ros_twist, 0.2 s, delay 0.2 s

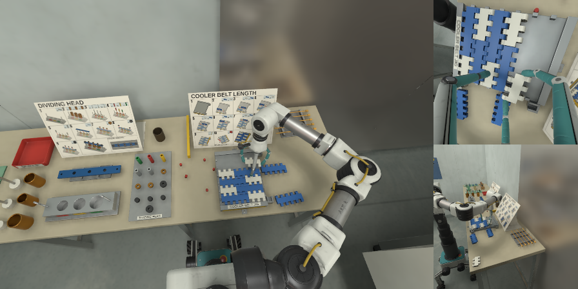R 458 -222 66, -21 5 -98, 93 -30 -21, 84, tips 0 -48 199, 43 24 199, -42 24 200. Base. Head -6 60. Camera 69 -16 993, 49 -5 -87, -10 -99 0

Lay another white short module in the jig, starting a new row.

twist: {linear: {x: -0.001, y: -0.001, z: -0.002}, angular: {x: 0.01, y: 0.02, z: -0.03}}
gripper: {position: 0.069}
thumb: {thumb_x: 0.000, thumb_y: 0.000, thumb_z: 0.000}
index: {index_x: -0.006, index_y: 0.001, index_z: 0.000}
middle: {middle_x: 0.000, middle_y: 0.000, middle_z: 0.000}
cmd_vel: {linear: {x: 0.000, y: 0.000}, angular: {z: 0.00}}
head: {pan: 0.00, tilt: 0.00}
